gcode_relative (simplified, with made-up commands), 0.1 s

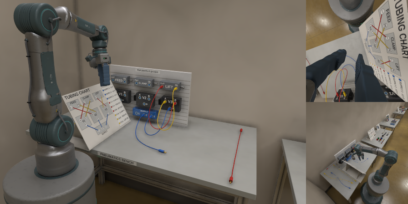R 368 9 315, -9 -16 -98, 52 84 -19, 30. Base. Camera -523 -722 593, 85 43 -31, 46 -89 3

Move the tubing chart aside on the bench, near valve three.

G91 G1 X4.5 Y22.2 Z6.6 A-1.9 B0.8 C3.7 S30.2
